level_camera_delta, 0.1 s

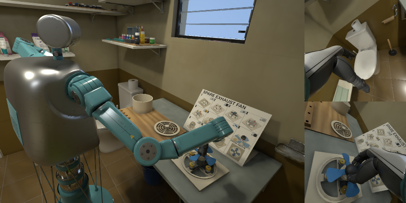R 265 518 584, 0 100 -1, 14 1 99, 37, tips 15 20 124, 23 72 125, 7 73 125. L -540 470 1222, 0 100 0, -28 0 -96, 96, tips 15 12 123, 21 -106 124, 4 -106 125. Base. Camera 627, 2 42 91, 100 -4 0

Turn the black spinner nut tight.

R500500500500527500494t501507499i500498500m499499500 L500500500
